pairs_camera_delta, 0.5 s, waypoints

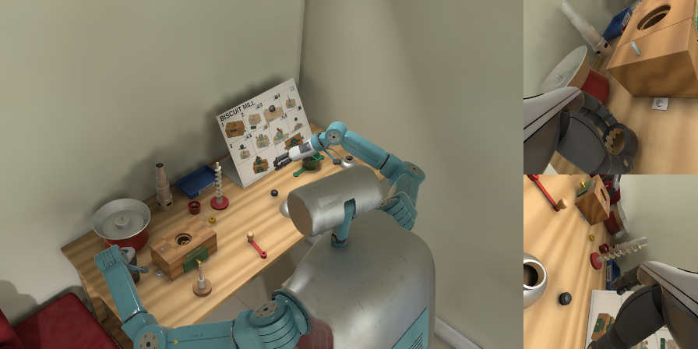R 111 -33 1797, -24 44 87, -95 9 -30, 96, tips 15 -11 123, 21 105 124, 4 105 126. L -410 313 1539, -1 76 65, 11 65 -75, 46, tips 15 -16 124, 22 -76 125, 4 -77 125. Base. Camera 1290, 2 -76 -66

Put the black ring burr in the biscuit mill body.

R: position x=+0 y=+0 z=+0 thumb thumb_x=+0 thumb_y=+0 thumb_z=+0 index index_x=+0 index_y=+0 index_z=+0 middle middle_x=+0 middle_y=+0 middle_z=+0 | L: position x=+0 y=-23 z=-20 rotation rx=+0.0 ry=+0.0 rz=-0.1 grip=-15 thumb thumb_x=+0 thumb_y=-10 thumb_z=-1 index index_x=+0 index_y=+7 index_z=-1 middle middle_x=+0 middle_y=+4 middle_z=-1
